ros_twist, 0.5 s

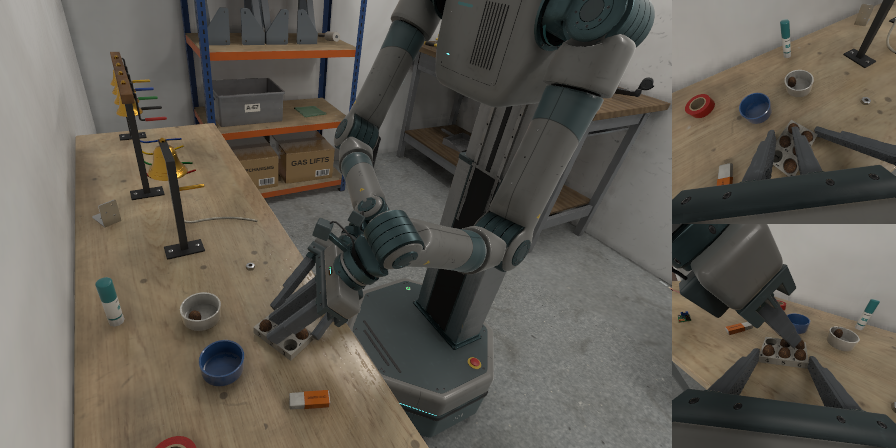R 640 251 19, 82 39 -42, 43 -90 0, 89. L 687 273 40, 60 -27 -76, -41 -91 0, 30. Camera 851 703 584, -42 -70 -57, -88 46 9

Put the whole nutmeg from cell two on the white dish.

right_twist: {linear: {x: 0.000, y: 0.000, z: 0.000}, angular: {x: 0.00, y: 0.00, z: 0.00}}
right_gripper: {position: 0.079}
left_twist: {linear: {x: 0.001, y: -0.001, z: -0.003}, angular: {x: 0.00, y: 0.00, z: 0.00}}
left_gripper: {position: 0.030}
